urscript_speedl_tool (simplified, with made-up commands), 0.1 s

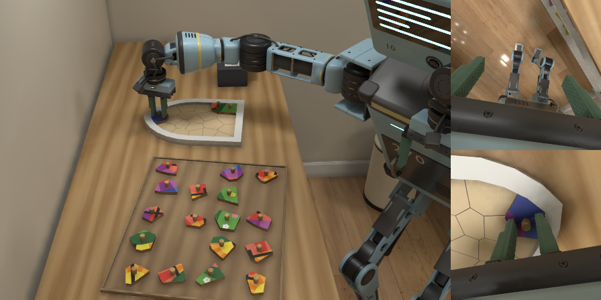R -223 877 1380, 0 100 0, -95 0 30, 27. L 395 626 751, 0 100 0, -66 0 75, 110. Base. Camera 915, 0 60 80, 100 1 0

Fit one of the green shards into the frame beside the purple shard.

right: speedl(in_tool([0.000, 0.000, -0.065, 0.00, 0.00, 0.00]), a=5)
right: rq_move(192)
left: speedl(in_tool([0.000, 0.000, 0.000, 0.00, 0.00, 0.00]), a=5)
left: rq_move(0)
set_base([0.000, 0.000, 0.00])
